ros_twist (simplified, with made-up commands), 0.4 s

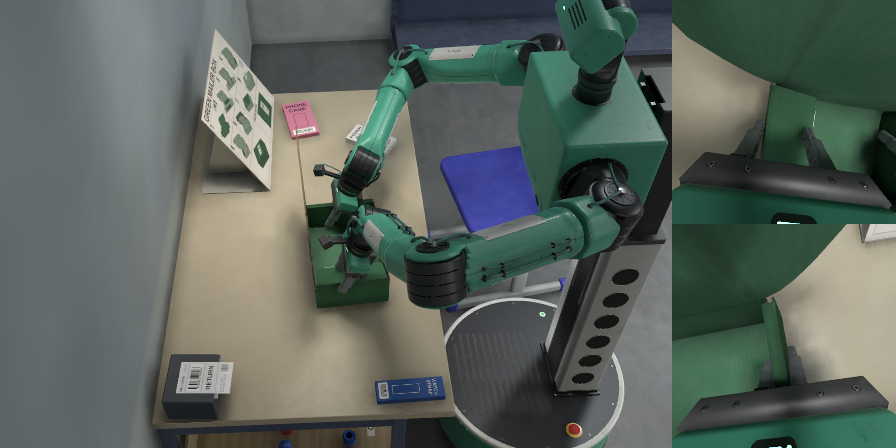R 606 -131 23, 43 3 -90, 7 -100 0, 13. L 581 111 82, 35 -6 -94, 5 -100 8, 57. Base. Camera 593 1192 1441, 0 -68 -74, -100 3 -3

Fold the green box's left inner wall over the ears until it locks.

right_twist: {linear: {x: 0.000, y: 0.000, z: 0.000}, angular: {x: 0.00, y: 0.00, z: 0.00}}
right_gripper: {position: 0.009}
left_twist: {linear: {x: 0.034, y: 0.007, z: -0.086}, angular: {x: 0.36, y: -0.24, z: 0.05}}
left_gripper: {position: 0.035}
cmd_vel: {linear: {x: 0.000, y: 0.000}, angular: {z: 0.000}}
